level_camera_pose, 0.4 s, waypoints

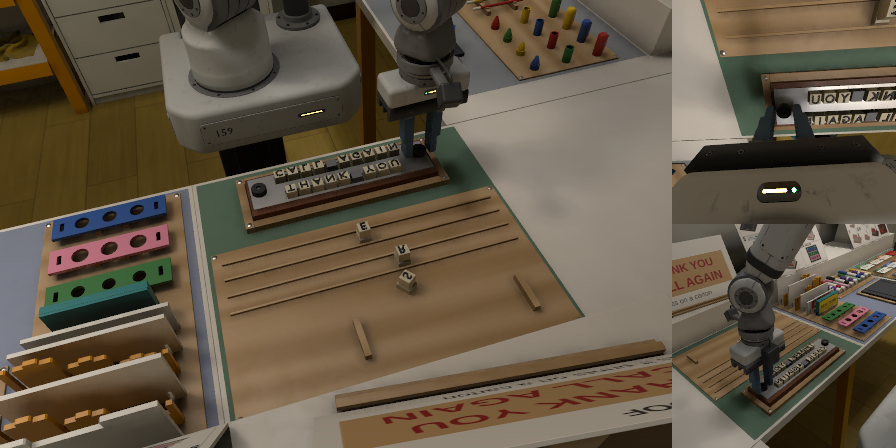R 89 505 584, 0 100 0, -95 0 -30, 25. Camera 1349, -5 75 66, 100 6 0
R522626396500600500405500470025

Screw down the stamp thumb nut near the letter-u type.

R522626396500600500467500406025
